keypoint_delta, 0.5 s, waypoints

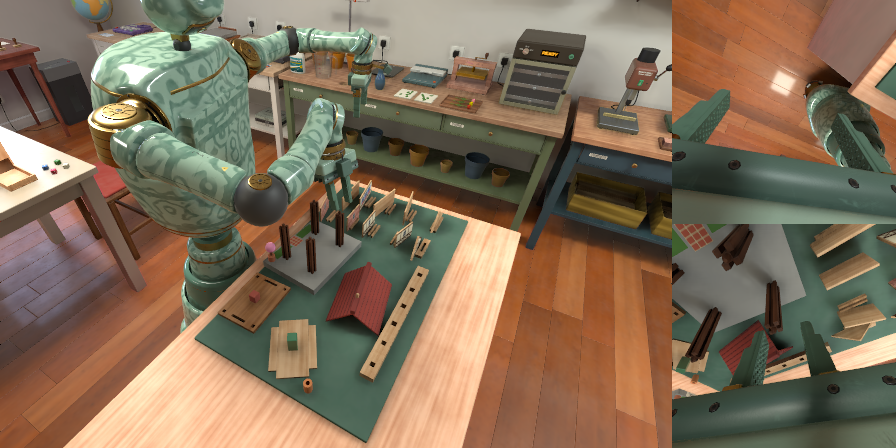R 17 547 745, 19 96 -19, 72 0 70, 36. L 90 517 1268, 0 100 0, -26 0 -97, 110. Base. Camera 710, 0 64 77, 100 -1 0

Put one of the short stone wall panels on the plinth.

R536512536455506549462506481 L500500500 B500500500
